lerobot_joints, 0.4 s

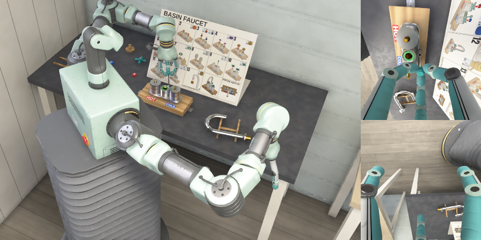R joints 128 78 -108 108 -126 134 72, 376 -455 1107, 0 0 -100, 0 100 0, 142, tips 0 -82 147, 71 41 147, -71 41 147. L joints 95 54 -92 118 -122 106 95, 444 251 993, 5 -3 -100, 42 91 -1, 11, tips 0 13 146, 12 -7 146, -12 -7 146. Torso joints 382. Base. Camera -341 -1050 2205, 39 59 -71, 85 -52 3
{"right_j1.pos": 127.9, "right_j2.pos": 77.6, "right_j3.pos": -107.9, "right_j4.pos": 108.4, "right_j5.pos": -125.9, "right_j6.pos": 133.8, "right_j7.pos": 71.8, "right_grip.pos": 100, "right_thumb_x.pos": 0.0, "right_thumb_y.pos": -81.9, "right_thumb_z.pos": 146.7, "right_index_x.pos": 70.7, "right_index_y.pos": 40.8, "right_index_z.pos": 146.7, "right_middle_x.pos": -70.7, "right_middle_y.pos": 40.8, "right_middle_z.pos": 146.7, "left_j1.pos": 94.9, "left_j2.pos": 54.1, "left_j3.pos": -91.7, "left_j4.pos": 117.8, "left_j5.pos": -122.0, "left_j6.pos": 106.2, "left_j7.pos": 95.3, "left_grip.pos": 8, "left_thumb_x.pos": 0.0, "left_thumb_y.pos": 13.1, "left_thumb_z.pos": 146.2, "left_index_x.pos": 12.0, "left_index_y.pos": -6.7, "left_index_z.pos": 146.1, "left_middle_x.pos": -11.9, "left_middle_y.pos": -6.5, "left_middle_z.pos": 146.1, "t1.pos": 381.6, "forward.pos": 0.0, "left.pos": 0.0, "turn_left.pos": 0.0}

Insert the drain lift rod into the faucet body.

{"right_j1.pos": 127.9, "right_j2.pos": 77.6, "right_j3.pos": -107.9, "right_j4.pos": 108.3, "right_j5.pos": -125.9, "right_j6.pos": 133.8, "right_j7.pos": 71.8, "right_grip.pos": 100, "right_thumb_x.pos": 0.0, "right_thumb_y.pos": -81.8, "right_thumb_z.pos": 146.7, "right_index_x.pos": 70.7, "right_index_y.pos": 40.8, "right_index_z.pos": 146.8, "right_middle_x.pos": -70.7, "right_middle_y.pos": 40.8, "right_middle_z.pos": 146.8, "left_j1.pos": 91.4, "left_j2.pos": 54.1, "left_j3.pos": -92.3, "left_j4.pos": 117.8, "left_j5.pos": -124.1, "left_j6.pos": 103.4, "left_j7.pos": 96.8, "left_grip.pos": 2, "left_thumb_x.pos": 0.0, "left_thumb_y.pos": 11.8, "left_thumb_z.pos": 145.1, "left_index_x.pos": 9.4, "left_index_y.pos": -4.5, "left_index_z.pos": 143.8, "left_middle_x.pos": -9.8, "left_middle_y.pos": -5.0, "left_middle_z.pos": 144.3, "t1.pos": 381.5, "forward.pos": 0.1, "left.pos": -0.1, "turn_left.pos": 0.0}
